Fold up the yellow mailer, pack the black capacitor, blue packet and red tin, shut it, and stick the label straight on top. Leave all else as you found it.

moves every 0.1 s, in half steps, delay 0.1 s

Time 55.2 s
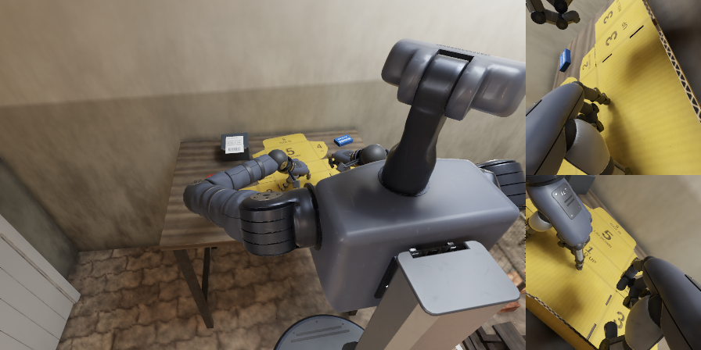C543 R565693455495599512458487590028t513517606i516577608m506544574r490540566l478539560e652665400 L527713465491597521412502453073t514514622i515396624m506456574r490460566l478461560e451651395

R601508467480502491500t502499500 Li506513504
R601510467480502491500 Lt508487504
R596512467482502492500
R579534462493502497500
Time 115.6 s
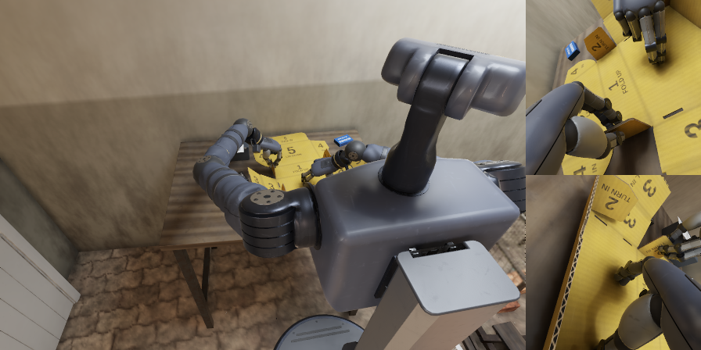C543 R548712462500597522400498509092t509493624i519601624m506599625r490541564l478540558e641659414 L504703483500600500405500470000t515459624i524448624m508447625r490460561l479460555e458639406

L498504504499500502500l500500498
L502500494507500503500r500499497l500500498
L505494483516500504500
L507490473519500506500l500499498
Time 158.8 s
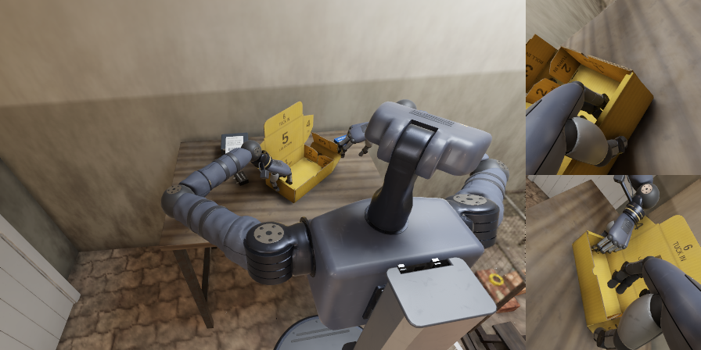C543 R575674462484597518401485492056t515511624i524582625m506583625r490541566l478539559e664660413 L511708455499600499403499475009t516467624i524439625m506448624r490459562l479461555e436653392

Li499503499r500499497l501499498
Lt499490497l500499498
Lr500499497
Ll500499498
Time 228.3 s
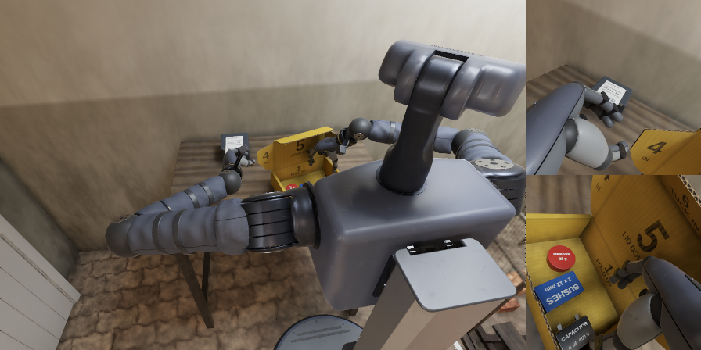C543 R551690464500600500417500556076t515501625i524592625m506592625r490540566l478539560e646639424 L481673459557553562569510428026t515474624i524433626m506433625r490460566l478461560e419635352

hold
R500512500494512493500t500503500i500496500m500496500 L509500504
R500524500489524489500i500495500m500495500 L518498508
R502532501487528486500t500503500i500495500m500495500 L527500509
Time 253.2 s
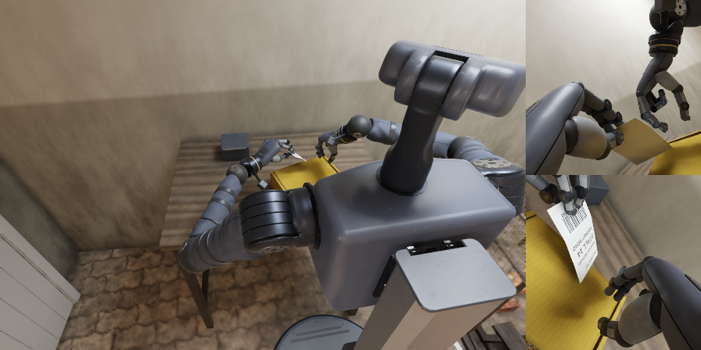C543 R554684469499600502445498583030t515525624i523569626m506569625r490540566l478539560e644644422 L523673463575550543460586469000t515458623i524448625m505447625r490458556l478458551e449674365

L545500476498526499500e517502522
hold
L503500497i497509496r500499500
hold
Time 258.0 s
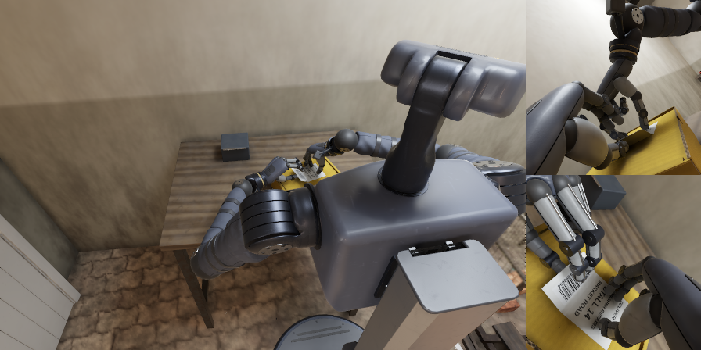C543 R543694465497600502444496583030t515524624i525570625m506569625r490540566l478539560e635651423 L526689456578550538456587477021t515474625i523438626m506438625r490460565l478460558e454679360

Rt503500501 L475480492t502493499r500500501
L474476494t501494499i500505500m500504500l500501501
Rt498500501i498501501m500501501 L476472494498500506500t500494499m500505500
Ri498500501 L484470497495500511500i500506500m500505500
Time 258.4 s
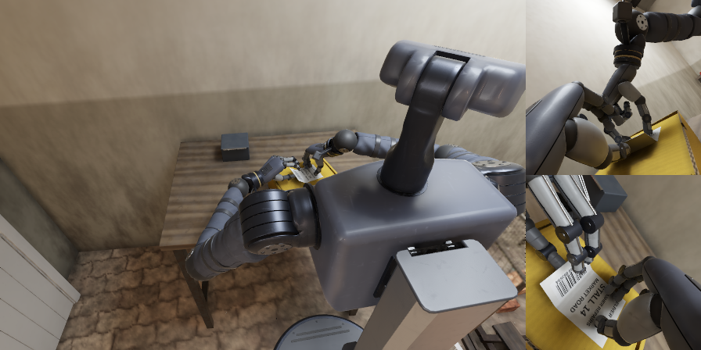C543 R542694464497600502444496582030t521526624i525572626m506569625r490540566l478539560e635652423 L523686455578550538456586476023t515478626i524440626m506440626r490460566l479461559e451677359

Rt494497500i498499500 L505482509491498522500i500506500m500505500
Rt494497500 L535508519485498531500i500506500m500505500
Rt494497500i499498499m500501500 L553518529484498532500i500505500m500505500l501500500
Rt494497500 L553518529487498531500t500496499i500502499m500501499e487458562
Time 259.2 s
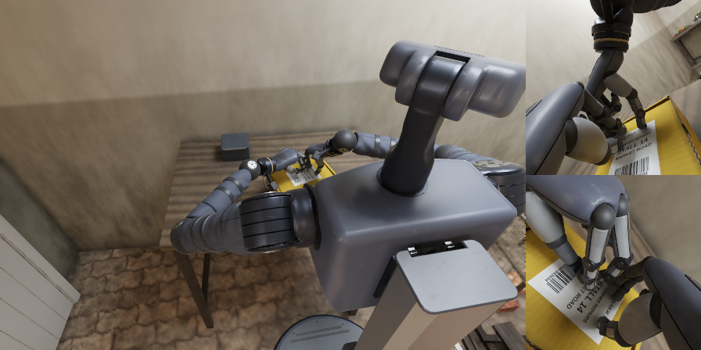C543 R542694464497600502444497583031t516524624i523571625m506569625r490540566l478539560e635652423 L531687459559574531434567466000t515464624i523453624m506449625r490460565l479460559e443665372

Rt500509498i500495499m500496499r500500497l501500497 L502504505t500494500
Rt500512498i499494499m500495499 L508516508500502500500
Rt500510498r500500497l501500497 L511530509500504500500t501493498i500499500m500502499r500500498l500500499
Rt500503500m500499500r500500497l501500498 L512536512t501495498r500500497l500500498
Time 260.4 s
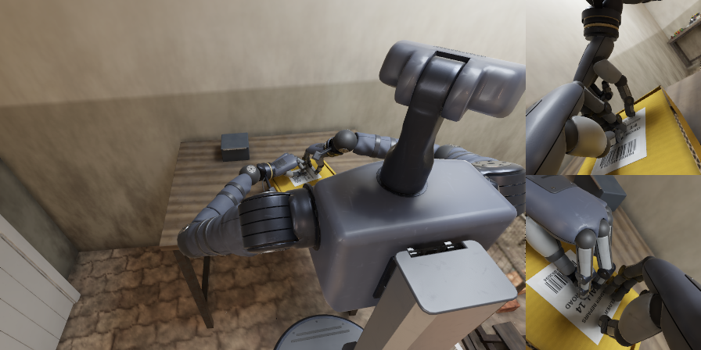C543 R542694465497600503444496583029t515526624i525570626m506569625r490540565l479539559e635652422 L531694459560574530433567468000t515455623i524450625m506450625r490459560l479459555e447669371

Ri498497500 L500502504500500500500l500500498
Rt499495501 Lr500499499l500500499
Rt500501501i500501500 Lr500500501l500500501
Rt500502501 Lt499500500m500502500r500500502
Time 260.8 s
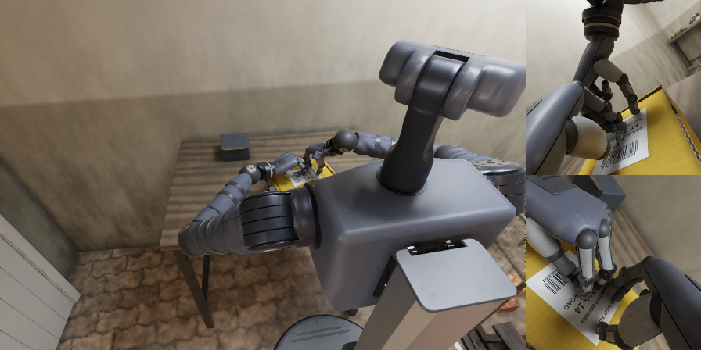C543 R542694465497600503444496583035t515518624i523567626m506569625r491540566l479539559e635652422 L531694460561574530434567468000t516457623i524449625m506449625r490458558l479459553e447669371

R502506501t500503500 L498504499t500496499i499504499m500504499
R504512502498500499500t500504500 L493504497t500489496i498507498m499507497
R506520500497502497500t500504500 L485506494t501487495i498508497m499508496r500499498l500500499
R508526501t499505500 L483506493497500501500t500493497i498505498m500505497l500499498
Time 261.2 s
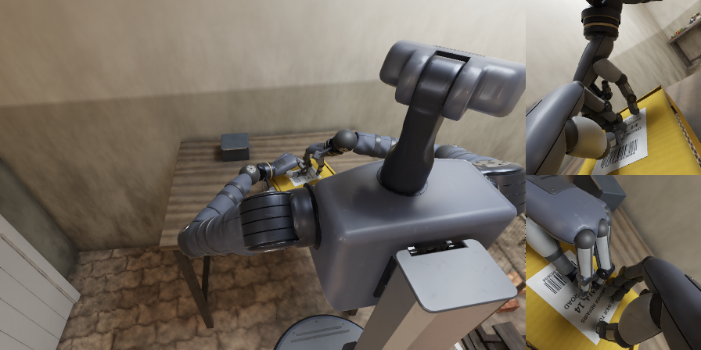C543 R542694465497600503444496583034t515520625i523569626m506569625r491541566l479539559e635652422 L531694459560574530433567468000t515456623i524449625m506450625r490458560l478459554e447669371

R508530501499500497500t499505500 L483506495t500502500i500501499m501500499r500499497
R508530501499500497500t499505499 L478506495i500501500r499500499
Rt499505499 L474506494i500501500m500501500r500500501l501501501
L470506494t500498499i498504499m499503499r500501502l501501502
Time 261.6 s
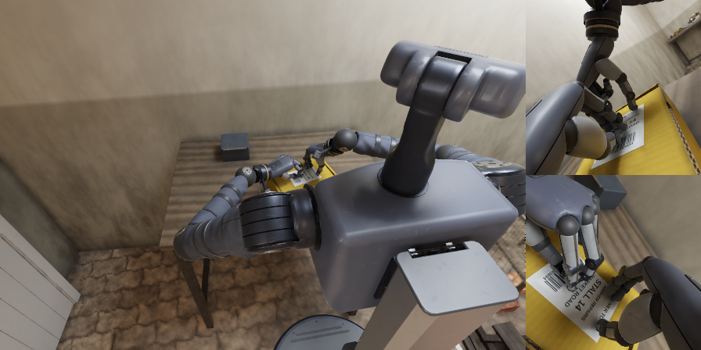C543 R543694464498600502444498583033t516522625i524570626m506569625r491541566l479539559e635651423 L526694457560574530433567467000t516456622i525449626m506449625r490458557l478458552e444668368

Rt498506499i500499500 L472506495t500492497i497507497m499506497l501501501
Lt501489495i497508496m499507496r500500499l500500499
L494504504t501491496i498507497l500499498
Rt498507499i500498500 Lt500500499i500502499m500502499r500499497
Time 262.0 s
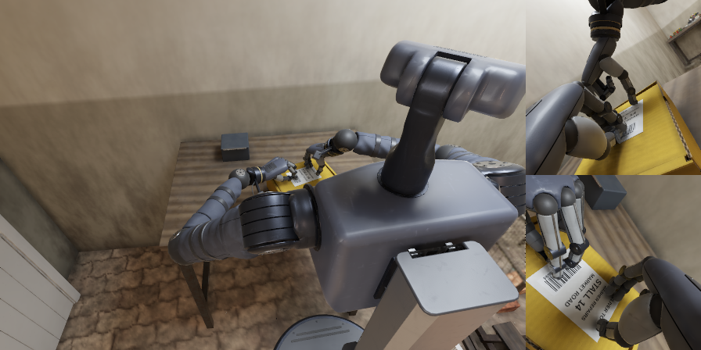C543 R543694464498600502444497583033t516522625i524570625m506569625r491541566l479539559e635652422 L522695455560574529433567467000t515454621i524450625m505450625r490458559l479460553e443667366

Rm500500501 Lt500504501i500500501m501500500l500499499
R506530502t498508499 Lm501500501r500500501l500500501
Li499501500r500501503l501501502
Rt497508499i500497500 L501508507t500496498i498505498m499504498
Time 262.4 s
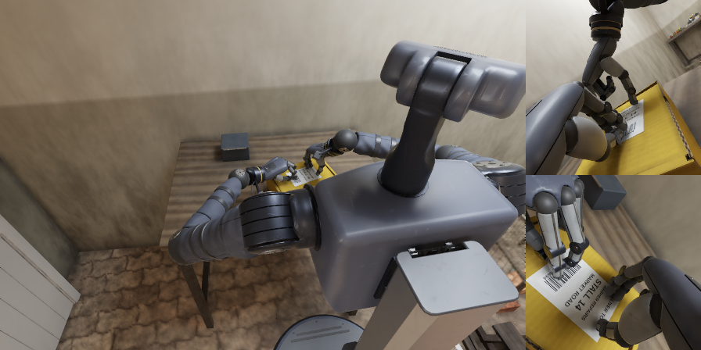C543 R543694464498600502444497583033t516522625i524570626m506569625r491541566l479539559e635652422 L522694455560574529433567467000t515456621i525448626m505450625r490458557l478458552e443667366

Rt497509499 L505516509t501489496i498508497m499507496r499500500
Rt497509498 L512516512i498507497r499499498l500499499
Ri500497499 L520514515t501493498i498509497l500499498
L525514517t500499500i498506498m501503500
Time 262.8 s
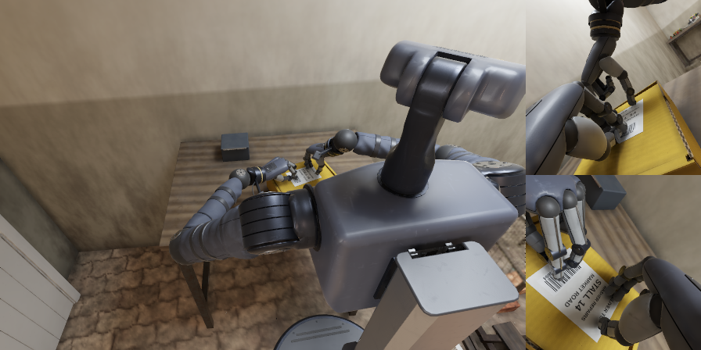C543 R542694465498600503444496583026t514528624i524570626m506569625r491541566l479539559e635652422 L523695456560574530433567468000t515454621i525450625m504452623r490458558l478459553e444668367

Rt500502500m500502501 L528514516t500500501m501502501r500500501l500501501
Rt501500500 L529514514m501502500r500501502
L529514514r500501503l501501502
Rt501498501i500498500m500502501 L531514515l501501502
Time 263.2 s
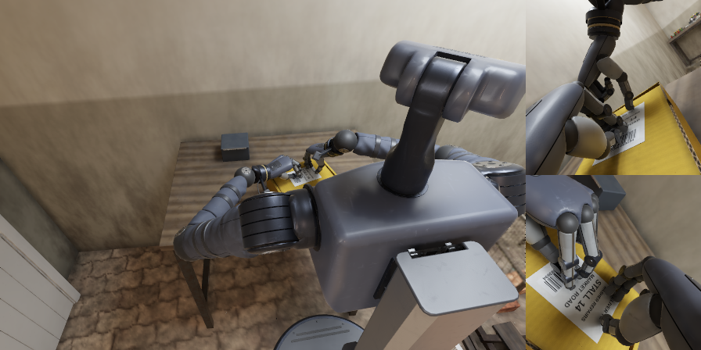C543 R542694465498600503444496583024t513530623i524569625m506568625r491541566l479539559e635652422 L527695458560574530433567468000t515454621i525451625m505450625r490458558l478459553e446668369

Rt502497501m500503501 L529514514m500504498
Rt502496501 L521514513t501499501r500500501
Rt502495502m500503502 L511514509
Rt502494502
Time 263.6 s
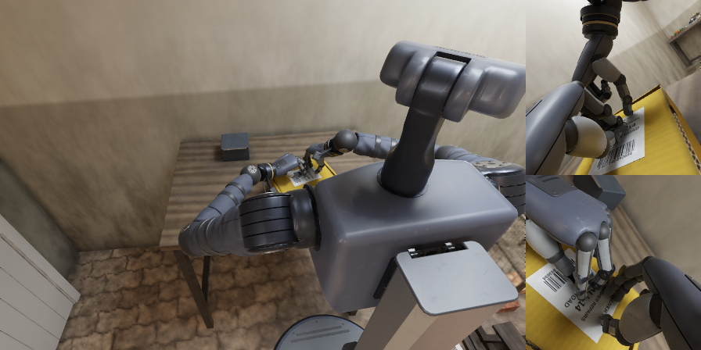C543 R542694465498600503444496583024t513529623i524569625m506568625r491541566l479539559e635652422 L532695460560574530433567468000t515453622i525451625m505450625r490459560l479460555e448669372

Rt503493502i500498501m499504502
Rt503492502
R506520500t503491502 L501504503
R507506499t503491501 L496488500
R508486501t502492501i499499500m501504501 L484470497t500502500i498504498m500502498r500500501l500500501
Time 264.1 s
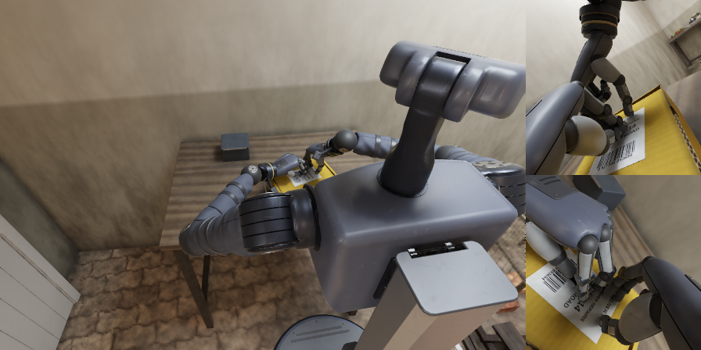C543 R542694465498600503444496583027t515527624i524568626m506569626r491541566l479539559e635652422 L532695460560574530433567467000t515453622i525450626m505450626r490459561l479460555e448669373

R512466503t501496500i499499499 L475454492t500502500i499501499m500501499r500500502l500500502
R517450505t499502500i500501500m501500500 L468450482t500510501i500492500m501490500r500502503l501501503
R528450505t498504499i500502500m500497499 L462454477t500519502i500479502m501485500r500502503l501501503
R539456510 L457460478t500519502i500483501m501484500r500501503l500500502
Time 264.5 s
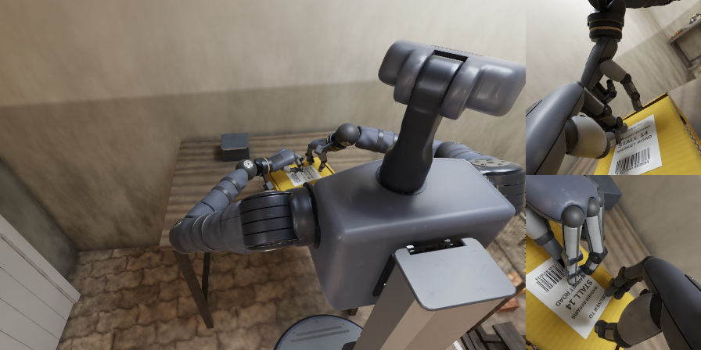C543 R545688465499600501444498583035t517520625i523568625m507573626r491541566l479539559e637649423 L528687458560575529433567467000t515457623i525450626m506449625r490459563l479461557e442664371

R545462512e536470498 L455464477i499487499m500488500
R546466515t500501500 L454464476500500500500r500499501l500500501
R545464512 L454466474
R544464510 L454466474e474480465
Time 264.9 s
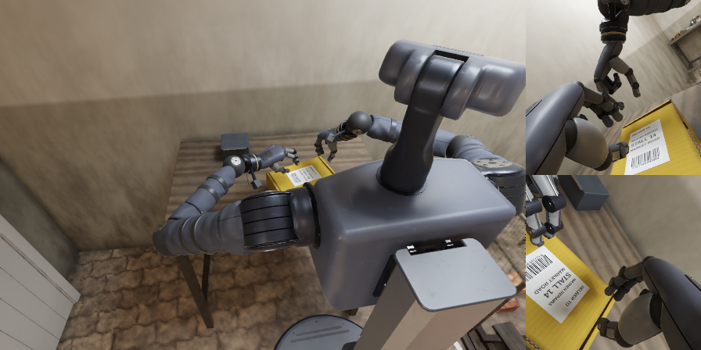C543 R554679468499600502445498583031t515524624i523569626m506570626r491541566l479539559e644643423 L518678453560575530433567467028t515475625i524432625m506431625r490460566l478461559e434658365

R543466512 L455466477
R538470512 L461470479
R531478509 L468474484
R519486506 L479484489
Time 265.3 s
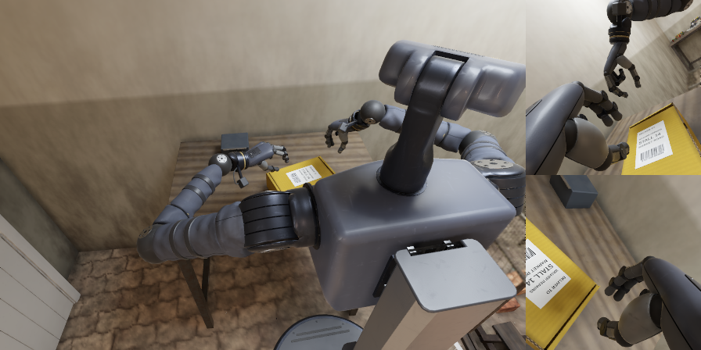C543 R563671471499600502444498583030t515524624i523569626m506570626r491541566l479539559e652638421 L508670448560575530433567467030t515475625i524431625m506431625r490460566l479461560e427651357

R507494503
hold
hold
hold
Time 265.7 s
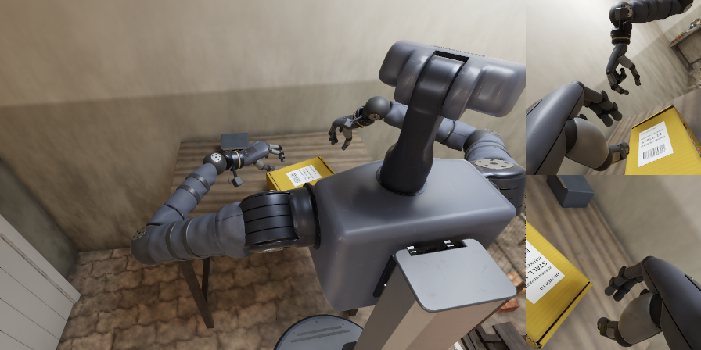C543 R565670471499600501444498583030t515524624i523569626m506570626r491541566l479539559e653638420 L506669447560575529433567467030t515475625i524431625m506431625r490460566l479461560e427651356

hold
hold
R501500498
hold
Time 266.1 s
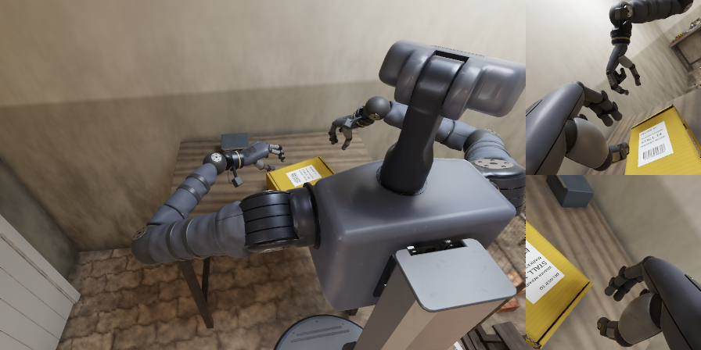C543 R565670471499600501444498583030t515524624i523569626m506570626r491541566l479539559e653637420 L506669447560575529433567467030t515475625i524431625m506431625r490460566l479461560e427651356

hold
hold
hold
hold
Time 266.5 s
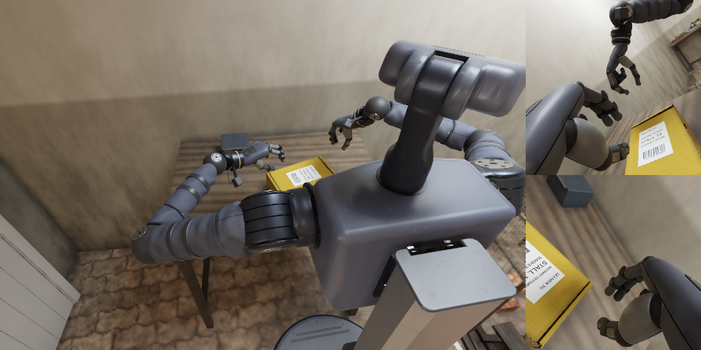C543 R565670471499600501444498583030t515524624i523569626m506570626r491541566l479539559e653637420 L506669447560575529433567467030t515475625i524431625m506431625r490460566l479461560e427651356

done
